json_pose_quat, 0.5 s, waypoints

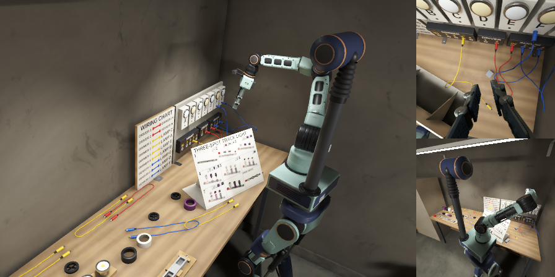R 557 -170 332, 20 15 -97, 60 -80 0, 25. Base. Camera -429 1272 1036, 55 -69 -48, -74 -67 10
{"arm": {"position": [0.557, -0.170, 0.332], "rotation": [0.040, -0.941, -0.313, -0.122], "gripper": 0.025}, "base": [0.000, 0.000, 0.000]}

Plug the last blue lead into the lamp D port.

{"arm": {"position": [0.557, -0.172, 0.332], "rotation": [0.041, -0.941, -0.313, -0.123]}, "base": [0.004, 0.014, 0.000]}
